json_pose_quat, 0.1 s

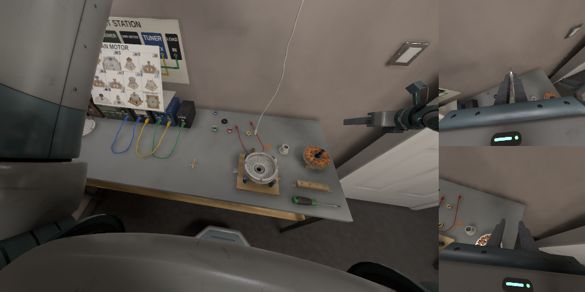R 645 -470 230, 65 12 -75, 18 -98 -1, 37. L 684 -127 599, 65 -18 -74, -28 -96 -1, 11. Base. Camera 128 8 662, 58 9 -81, 15 -99 0
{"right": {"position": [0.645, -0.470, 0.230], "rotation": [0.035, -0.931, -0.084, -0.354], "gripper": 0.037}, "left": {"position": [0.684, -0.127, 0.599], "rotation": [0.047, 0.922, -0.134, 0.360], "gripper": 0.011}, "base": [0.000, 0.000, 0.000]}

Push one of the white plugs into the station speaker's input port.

{"right": {"position": [0.645, -0.471, 0.230]}, "left": {"position": [0.666, -0.115, 0.601], "rotation": [0.014, 0.931, -0.049, 0.362], "gripper": 0.000}}
